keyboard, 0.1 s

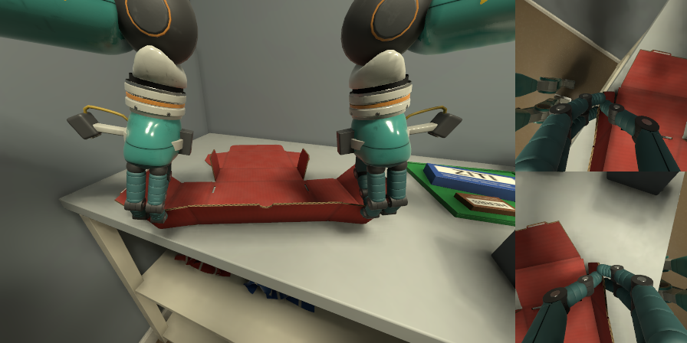R 183 177 217, 25 97 -2, -11 1 -99, 0, tips 0 -7 144, 12 2 145, -12 6 146. L -157 175 205, -26 96 -6, -18 1 98, 0, tips 0 7 144, 12 -2 145, -12 -6 146. Base. Head 0 28. Camera 1064, 0 47 88, 100 0 0

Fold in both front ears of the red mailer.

R> thumb 0 -1 1 index 0 1 0 L> middle 0 1 -1
